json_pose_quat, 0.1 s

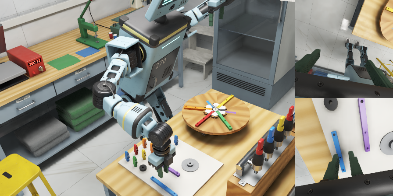R 486 -575 68, -1 0 -100, 12 99 0, 24. L 276 256 399, 0 0 -100, 0 -100 0, 110. Base. Camera 1028 -1241 1023, -55 62 -56, 78 61 -8
{"right": {"position": [0.486, -0.575, 0.068], "rotation": [0.006, -0.060, -0.998, -0.001], "gripper": 0.024}, "left": {"position": [0.276, 0.256, 0.399], "rotation": [0.001, 1.000, 0.001, 0.000], "gripper": 0.110}, "base": [0.000, 0.000, 0.000]}

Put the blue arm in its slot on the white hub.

{"right": {"position": [0.487, -0.591, 0.056], "rotation": [0.002, -0.069, -0.998, -0.001]}, "left": {"position": [0.276, 0.257, 0.400]}}
